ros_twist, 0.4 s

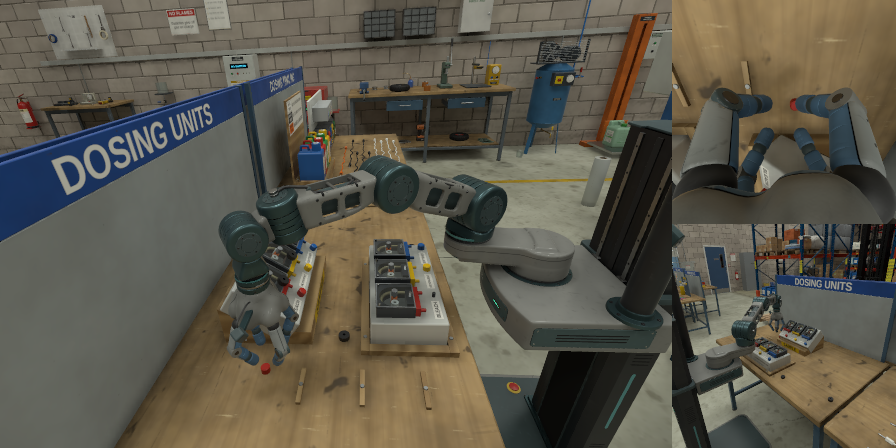R 675 250 82, -2 0 -100, 70 -71 -1, 48, tips 0 -33 157, 33 0 157, 0 33 157, -33 0 157. Base. Camera 474 723 612, 9 -88 -46, -100 -8 -5

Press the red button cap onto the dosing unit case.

twist: {linear: {x: 0.034, y: -0.015, z: -0.063}, angular: {x: 0.00, y: 0.00, z: 0.01}}
gripper: {position: 0.048}
thumb: {thumb_x: 0.000, thumb_y: 0.000, thumb_z: 0.000}
index: {index_x: 0.000, index_y: 0.000, index_z: 0.000}
middle: {middle_x: 0.000, middle_y: 0.000, middle_z: 0.000}
ring: {ring_x: 0.000, ring_y: 0.000, ring_z: 0.000}
cmd_vel: {linear: {x: 0.000, y: 0.000}, angular: {z: 0.000}}
